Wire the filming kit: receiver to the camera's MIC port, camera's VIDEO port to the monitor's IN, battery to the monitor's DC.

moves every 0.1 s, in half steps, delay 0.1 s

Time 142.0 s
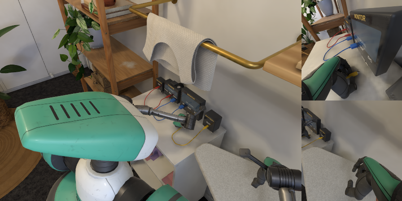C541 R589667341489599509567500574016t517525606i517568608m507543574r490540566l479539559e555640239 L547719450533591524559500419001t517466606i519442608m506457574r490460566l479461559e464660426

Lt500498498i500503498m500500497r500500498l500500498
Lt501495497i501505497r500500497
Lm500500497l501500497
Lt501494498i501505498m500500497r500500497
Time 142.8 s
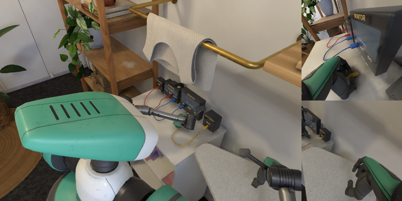C541 R589667341489599509567500574016t517525606i517568608m507543574r490540566l479539559e555640239 L547720450533591524559500419001t518465606i519443607m506456568r490460561l479460555e464660426

L498496500t501496498i501504498m500499498r500499498
L498494498t501495498i501505498m500499498r500499498l500499498
L495482497m500500497r500499498
L494468493500502500500t501495498i501505498m500500497l500499498
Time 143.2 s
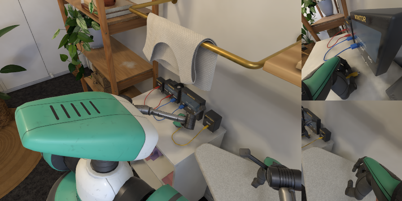C541 R589667341489599509567500574016t517525606i517568608m507543574r490540566l479539559e555640239 L547719450533591524559500419001t518465605i519443608m506456566r490459559l479459553e463659426

L494460491m500499498r499499498
L494460491t501494498
L497470495r499499499
L499484496
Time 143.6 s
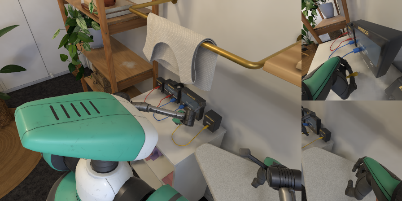C541 R589667341489599509567500574016t517525606i517568608m507543574r490540566l479539559e555640239 L546711448533591523558500419001t518465606i519443608m506455563r490458556l478458551e462657428

L500494498500502500500
hold
hold
hold
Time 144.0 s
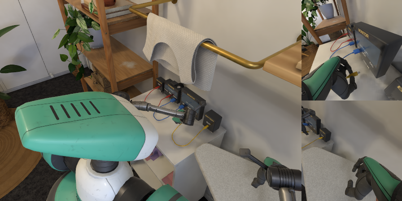C541 R589667341489599509567500574016t517525606i517568608m507543574r490540566l479539559e555640239 L545709448533591523557500418001t518465606i519443608m506455563r489457556l478458551e461656429

hold
L509498504
L519498510
L529500518
L534500523
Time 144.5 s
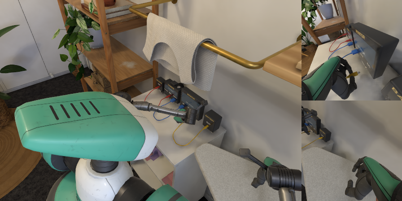C541 R589667341489599509567500574016t517525606i517568608m507543574r490540566l479539559e555640239 L548709449533592523557500418001t518465606i519443608m506455563r489457556l478458551e463656428

L527498519i501506497e523492485
L515498511t501493497i501508496e514492491
Lt501494498i501506497
Lt500495498
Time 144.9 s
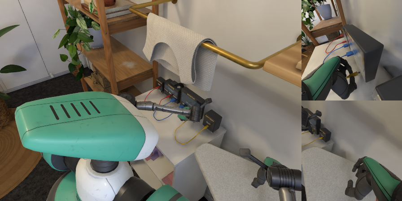C541 R589667341489599509567500574016t517525606i517568608m507543574r490540566l479539559e555640239 L553709453533592523557500418001t518465606i519444608m506455563r489457556l478458551e468655424

hold
hold
hold
L500500500
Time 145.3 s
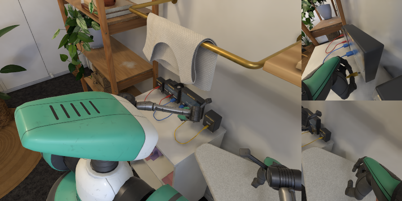C541 R589667341489599509567500574016t517525606i517568608m507543574r490540566l479539559e555640239 L553710453533592523557500418001t518465606i520444608m506455563r489457556l478458551e468655424

L502500502
L505500503
L505500505
L507498505
L507498505
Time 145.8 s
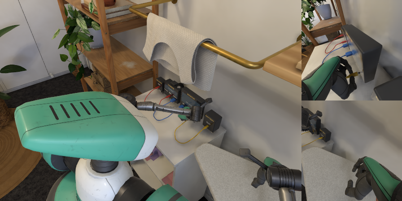C541 R589667341489599509567500574016t517525606i517568608m507543574r490540566l479539559e555640239 L554710454533592523557500418001t518465606i520443608m506455563r489457556l478458551e469655424

L507498505
Lt502493497i500507496
Lt503492496i501508495
Lt503491496i501509495
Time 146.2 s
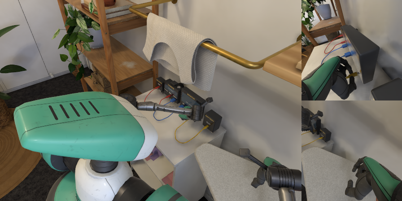C541 R589667340489599509567500574016t517525606i517568608m507543574r490540566l479539559e555640239 L555710454533592523558500418000t517465606i519443608m506455563r489457556l478458551e469655423

Lt503490495i502510494
Lt503482490i503517489m500501501l500501501
L504500499t505473481i506524480r500500501
Lt506472479i507526478r500499500
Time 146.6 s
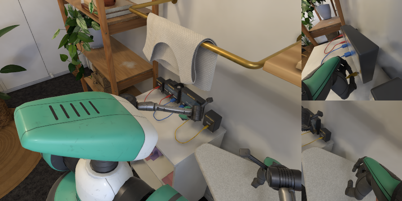C541 R589667340489599509567500574016t517525606i517568608m507543574r490540566l479539559e555640239 L555710454533592523557500418000t517464606i519444608m506455563r489457556l478458551e470655423

L506500501t505471478i507527477m500500499l501500500
L506500501
L509498502m500499499r500500499
L513500503i507528476
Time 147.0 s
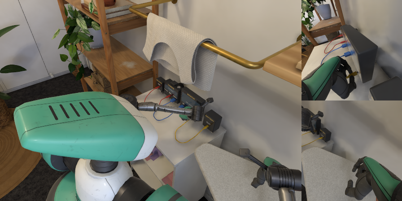C541 R589667340489599509567500574016t517525606i517568608m507543574r490540566l479539559e555640239 L555710454533592523558500418000t517463606i518443608m506455563r490457557l478459552e470655422

L515500505
L513500505
hold
hold
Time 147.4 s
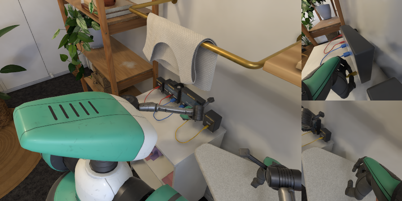C541 R589667340489599509567500574016t517525606i517568608m507543574r490540566l479539559e555640239 L556710455533592523558500418000t516461606i518442609m506455563r490457556l478459551e472655421

Lt507474479i508529475l500499499
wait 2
L511500504
L511500506
hold
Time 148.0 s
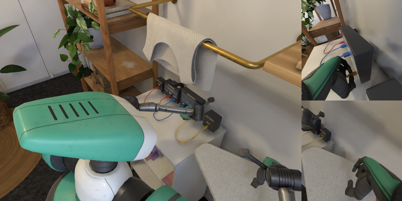C541 R589667340489599509567500574016t517525606i517568608m507543574r490540566l479539559e555640239 L556710455533592523558500418000t516461606i518442608m506455563r490457556l478458551e472655421

L509500504t506474478i508529476
L505500503
L500500500
L496500499
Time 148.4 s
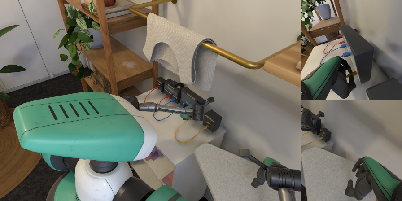C541 R589667340489599509567500574016t517525606i517568608m507543574r490540566l479539559e555640239 L556710455533592523558500418000t516461606i518442608m506455563r490457556l478458551e471655421

L495500497
L495500497t505475480i507528478
Lt504478483i506525481m500500499
Lt504477482i506526480
Lt505475479i507527477
L498500498t502486491i503516491m500500501
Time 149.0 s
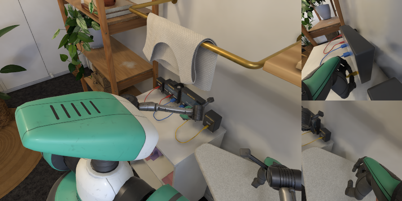C541 R589667341489599509567500574016t517525606i517568608m507543574r490540566l479539559e555640239 L556710455533592523557500418000t517462606i518442608m506455562r490457556l478458551e471655422

L500500502t499500500i500501500m500500501
L501500504t500501500i500499500
Lt500502500i499498500
Lt500502500i499498500
Lt500502500i499497500
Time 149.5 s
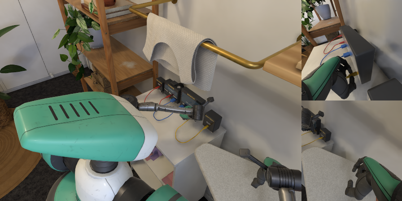C541 R589667340489599509567500574016t517525606i517568608m507543574r490540566l479539559e555640239 L556710455533592523557500418001t517464606i518441609m506455563r490457556l478458551e471655422

L500498502t500509500i499492499m500501504r500501504l500502503
L498494500t500515501i499488499m500502507l500501503
L495486495t500515500i499490499m500502507r500502507l501502506
L488476490t500507500m500501507r500500504l501501503
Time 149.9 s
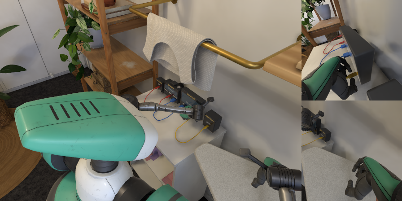C541 R589667341489599509567500574016t517525606i517568608m507543574r490540566l479539559e555640239 L556709455533592523557500418013t517473607i517433608m506456566r490458559l478459553e471655422

L475466481m500500505r500499503
L457460471t500498500r500500502l500500502e464480532
L440456458498500502500r500500502e455478537
L425458449495500507500e452482533
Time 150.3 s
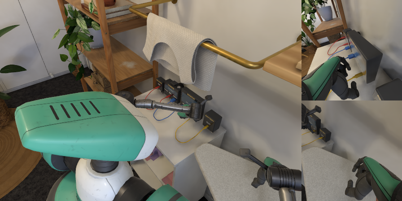C541 R589667341489599509567500574016t517525606i517568608m507543574r490540566l479539559e555640239 L551703451533591523557500418022t517479607i517427608m506457573r490458563l478460556e465652427

L418458442492500512500r500501501l500500502
L415456439491500514500r500501501e456480524
L417460440491500514500e463450520
L425464449493500514500r500501501l501501501e469426515
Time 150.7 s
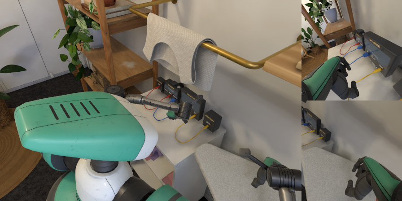C541 R589667341489599509567500574016t517525606i517568608m507543574r490540566l479539559e555640239 L534693439528594519557500418021t517478607i517427608m506457574r490459565l478460559e455649433

L442474461494498511500e475438509
L466486477495498507500e488462503
L483494489e494484501
L495498497497500503500e498494500
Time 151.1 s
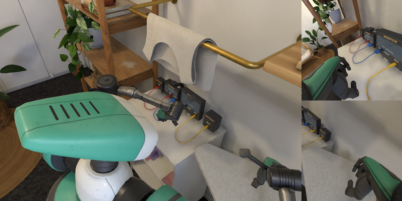C541 R589667340489599509567500574016t517525606i517568608m507543574r490540566l479539559e555640239 L522688431522596516558501418021t517478607i517427608m506457574r490460566l479461560e450637436

Le500498500
hold
L500498498
hold
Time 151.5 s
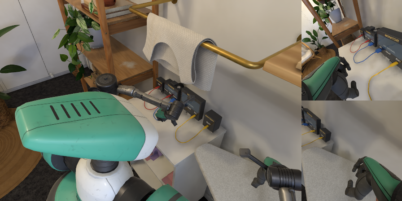C541 R589667341489599509567500574016t517525606i517568608m507543574r490540566l479539559e555640239 L521687430521597515558500418021t517478607i517427608m506457574r490460566l479461560e449636436

hold
hold
hold
hold
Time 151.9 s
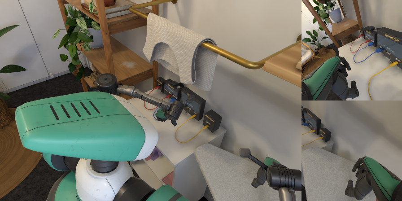C541 R589667341489599509567500574016t517525606i517568608m507543574r490540566l479539559e555640239 L521687430521597515558500418021t517478607i517427608m506457574r490460566l479461560e449636436

hold
hold
hold
hold
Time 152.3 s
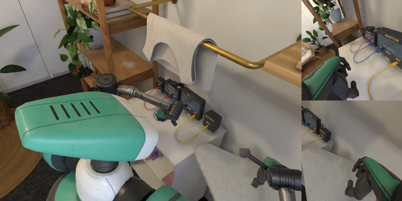C541 R589667341489599509567500574016t517525606i517568608m507543574r490540566l479539559e555640239 L521687430521597515558500418021t517478607i517427608m506457574r490460566l479461560e449636436

done
